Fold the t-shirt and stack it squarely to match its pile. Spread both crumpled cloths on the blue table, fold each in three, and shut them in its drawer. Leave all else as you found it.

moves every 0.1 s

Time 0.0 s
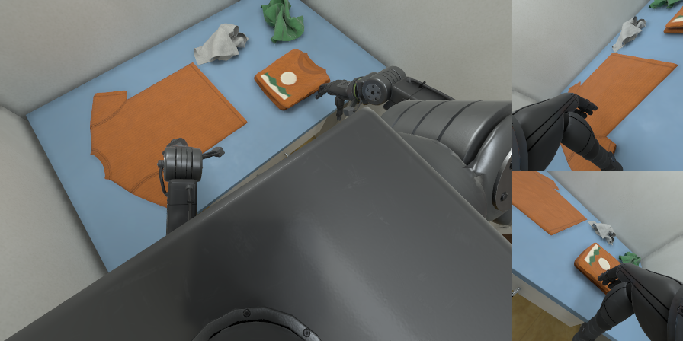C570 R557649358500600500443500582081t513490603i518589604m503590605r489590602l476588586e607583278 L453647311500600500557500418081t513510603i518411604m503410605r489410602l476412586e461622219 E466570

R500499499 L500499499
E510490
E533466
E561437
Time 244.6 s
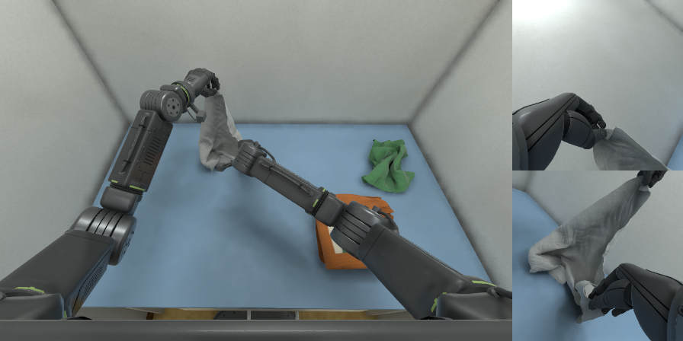C555 R490650367499598517491483598000t511534606i518544606m502542606r489538602l477540591e551606288 L469602394528577558468564431000t513465603i518453605m504453604r489458602l477456592e428605285 E500554

R499498514 L499499513 B489498500
R499499511 L499499512 B490499500
R499499510 L499499510 B491499500
R499499508 L499499508 B493499500
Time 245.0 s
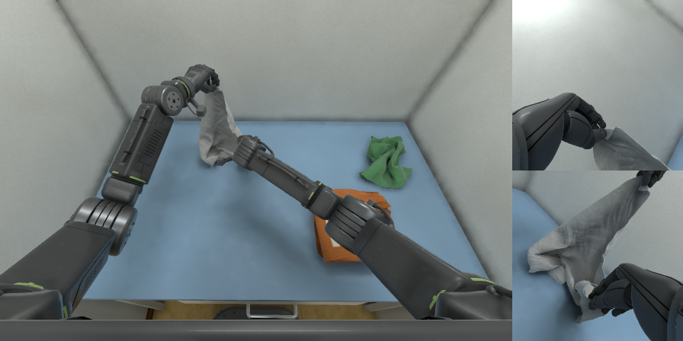C555 R490650372499598517491483598000t511534606i518544606m502542606r489538602l477540591e548604290 L469602399528576558468564431000t513465603i518453605m504453604r489458602l477456592e429602288 E500554

R499499506 L500498505 B495499500
R501499504 L501499504 B496500500
R501499503
hold
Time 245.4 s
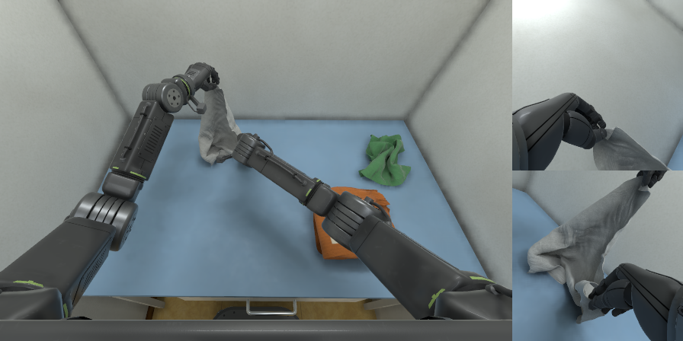C555 R489650374499598517491483598000t511534606i518544606m502542606r489538602l477540591e547603291 L469602401528577558468564431000t513465603i518453605m504453604r489458602l477456592e429601290 E500554

hold
hold
hold
hold
R502496499501500500500 L499497498
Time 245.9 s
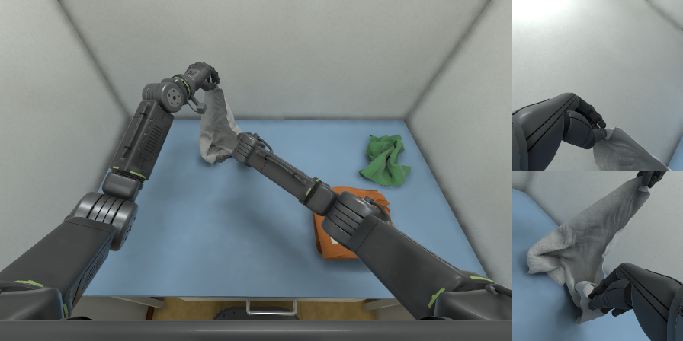C555 R489650374499598518491482598000t511534606i518544606m502542606r489538602l477540591e547603291 L469602401528576558468564431000t513465603i518453605m504453604r489458602l477456592e429601290 E500554

R504492500502500500500 L498496498
R506487502503499500500 L496493498500499500500
R508483503504499501500 L495492497
R510479504505499501500 L493490497501498500500
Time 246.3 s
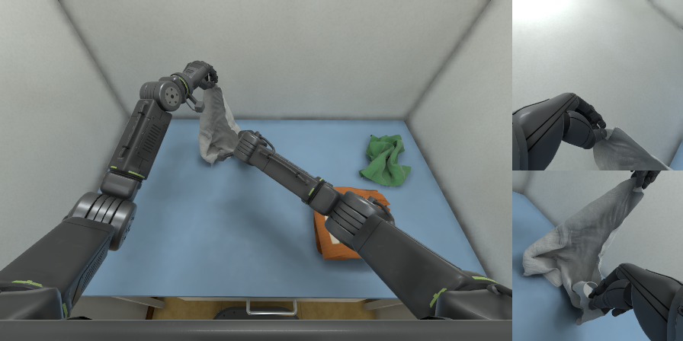C555 R491647375498598520491480597000t511534606i518544606m502542606r489538602l477540591e549603291 L467600401527576558468565430000t513465603i518453605m504453604r489458602l477456592e429600290 E500554

R511475504506499501500 L491488496
R513471505507498501500 L489486496501498500500
R514467506508498501500 L487484496501498500500
R516464507509497501500 L486483496501498500500
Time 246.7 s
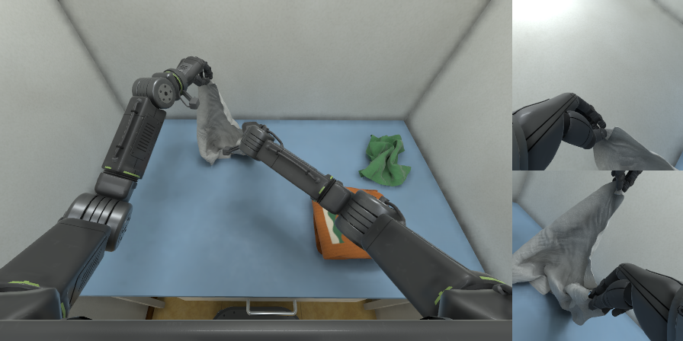C555 R494638377497596527489473596000t511534606i518544606m502542606r489538602l477540591e555603291 L464597400526576560470565430000t513465603i518453605m504453604r489458602l477456592e427600289 E500554

R516461508509498501500 L485482496501498500500
R516460508510498501500e521492505 L485482496501498500500
R515460508510498502500 L484482496501497500500
R515460508510497502500 L484482496501497500500
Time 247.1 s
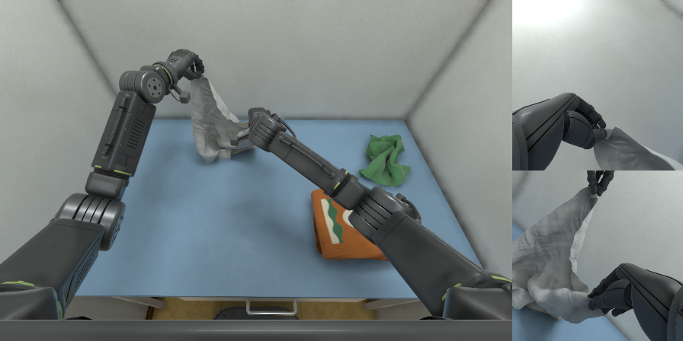C555 R499626380495593537487463592000t511534606i518544606m502542606r489538602l477540591e561601292 L459591399525575561471566430000t513465603i518453605m504453604r489458602l477456592e424599289 E500554

R514460508510497502500 L484482496501497499500
R514460509510497501500 L484482496
R513460509510498501500 L484483496501497500500
R512460509509498501500 L484483496501497500500
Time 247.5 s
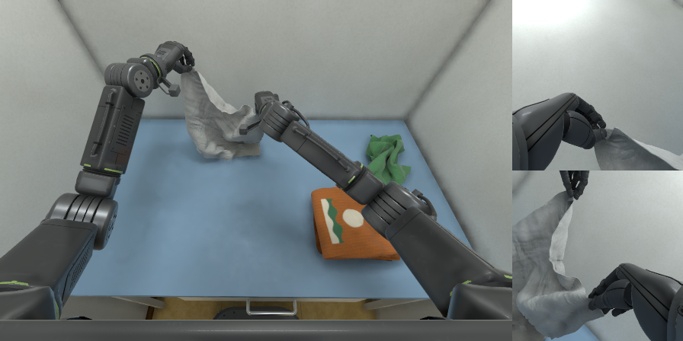C555 R503613384492588546485453587000t511534606i518544606m502542606r489538602l477540591e567598293 L453586398523575562474567430000t513465603i518453605m504453604r489458602l477456592e421598288 E500554

R512460509508499501500 L484484496502496500500
R512460509508499502500e510486507 L484483496502496500500
R511460508508499502500e510486508 L484483496502496500500
R510460508508499502500 L484483495501496499500
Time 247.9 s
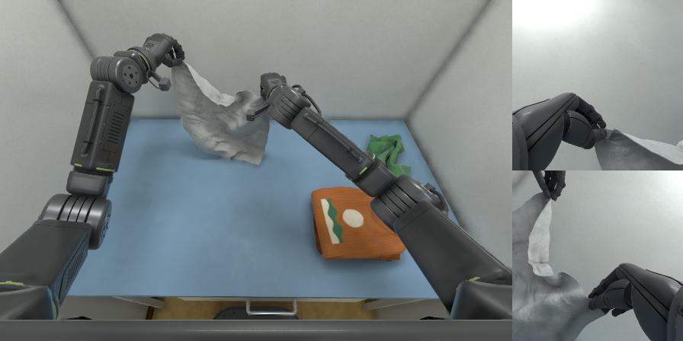C555 R507600387490584554485445582000t511534606i518544606m502542606r489538602l477540591e570594295 L448581398521573565477568430000t513465603i518453605m504453604r489458602l477456592e419597288 E500554

R510460508508499501500 L484484495501496499500
R510460509507499501500 L484484496502496499500
R510461509507499501500 L483485496502496500500
R509462509507499502500 L484485496502496500500
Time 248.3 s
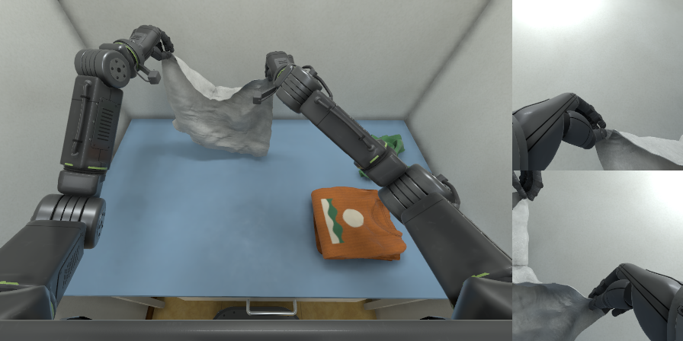C555 R510587390488579560485438577000t511534606i518544606m502542606r489538602l477540591e573590297 L442576397519572567481569430000t513465603i518453605m504453604r489458602l477456592e417597288 E500554

R508464508507499502500 L485486496
R507466507507499502500 L486487496501497500500
R506470506506499501500 L488489497501497500500
R505474505505499501500 L490490497501497500500
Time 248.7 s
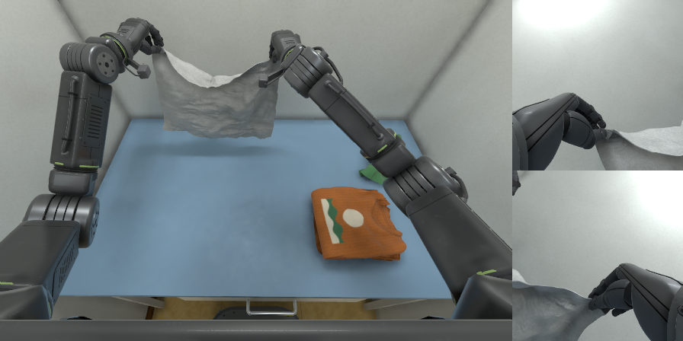C555 R512576393486574566485433572000t511534606i518544606m502542606r489538602l477540591e574586299 L437572396516571568483570431000t513465603i518453605m504453604r489458602l477456592e415595287 E500554

R505478505504500501500 L491491497
R504483504504500501500e501490504 L493493497501498500500
R503486502e501492503 L495494498
hold
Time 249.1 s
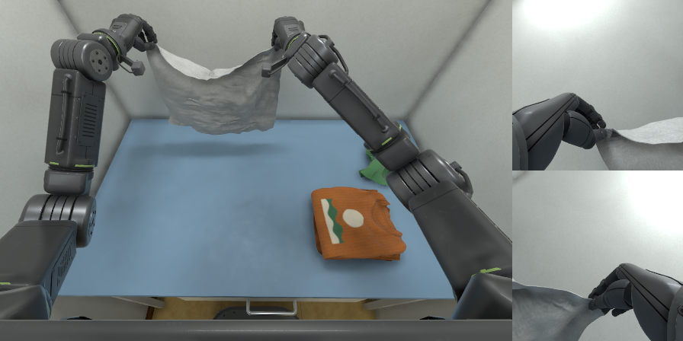C555 R513570395485571569485430569000t511534606i518544606m502542606r489538602l477540591e574584300 L434570396515571569485571431000t513465603i518453605m504453604r489458602l477456592e414595287 E500554

L499498498
R501498499
hold
hold
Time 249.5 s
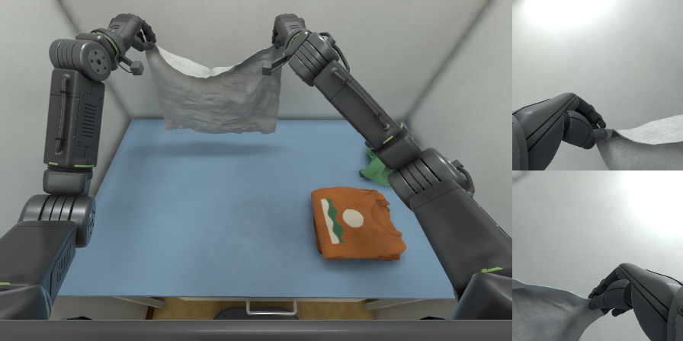C555 R513569396485571569485429569000t511534606i518544606m502542606r489538602l477540591e574583301 L434569396515571569485571431000t513465603i518453605m504453604r489458602l477456592e414595287 E500554

hold
hold
hold
R501498498
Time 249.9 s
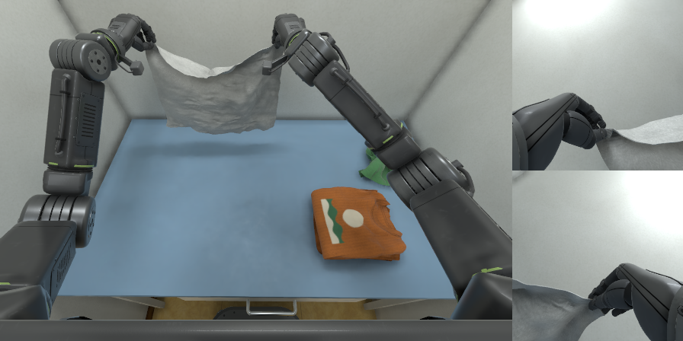C555 R513569396485571569485429569000t511534606i518544606m502542606r489538602l477540591e574583301 L434569395515571569485571431000t513465603i518453605m504453604r489458602l477456592e414595287 E500554

hold
hold
hold
hold
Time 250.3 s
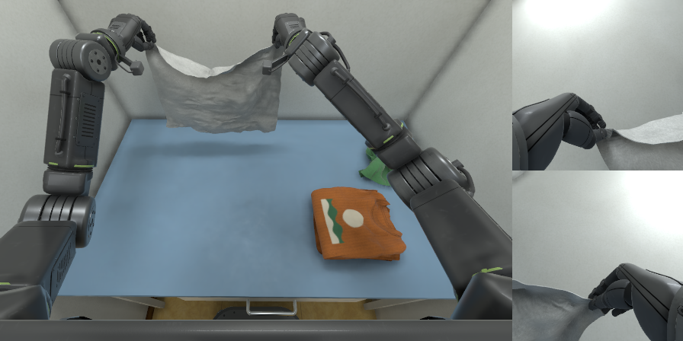C555 R513569395485571569485429569000t511534606i518544606m502542606r489538602l477540591e574583301 L434569395515571569485571431000t513465603i518453605m504453604r489458602l477456592e414595287 E500554

hold
hold
hold
hold
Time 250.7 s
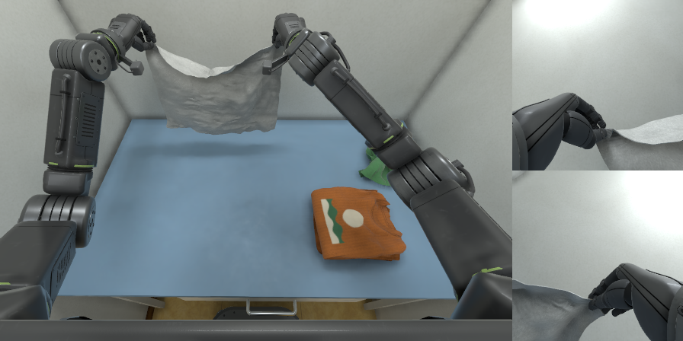C555 R513569395485571569485429569000t511534606i518544606m502542606r489538602l477540591e574583301 L434569395515571569485571431000t513465603i518453605m504453604r489458602l477456592e414595287 E500554

hold
hold
hold
hold
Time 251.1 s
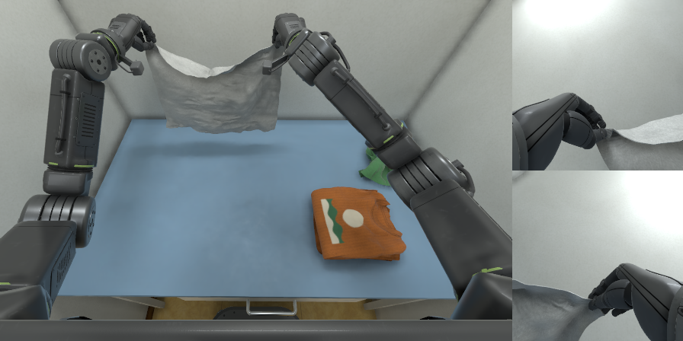C555 R513569395485571569485429569000t511534606i518544606m502542606r489538602l477540591e574583301 L434569395515571569485571431000t513465603i518453605m504453604r489458602l477456592e414595287 E500554

hold
hold
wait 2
B499500500
B491500500
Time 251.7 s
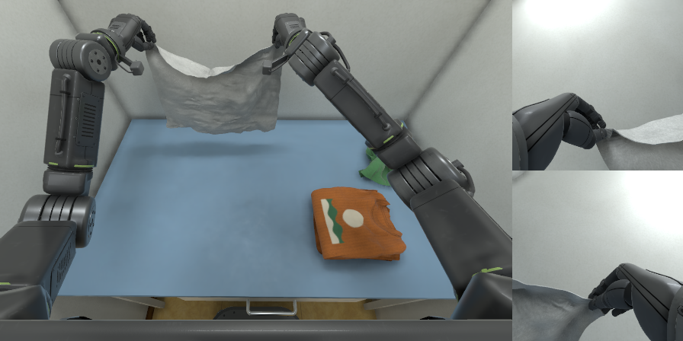C555 R513569395485571569485429569000t511534606i518544606m502542606r489538602l477540591e574583301 L434569395515571569485571431000t513465603i518453605m504453604r489458602l477456592e414595287 E500554

R500499498 B476500500
B460501500
B449501500
B444501500
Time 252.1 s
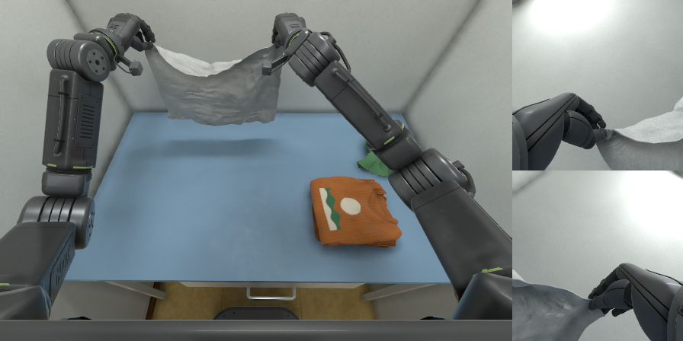C555 R513569394485571569485429569000t511534606i518544606m502542606r489538602l477540591e575583299 L434569394515571569485571431000t513465603i518453605m504453605r489458602l477456592e414595285 E500554

B446501500
B456501500
B471501500
L501503507
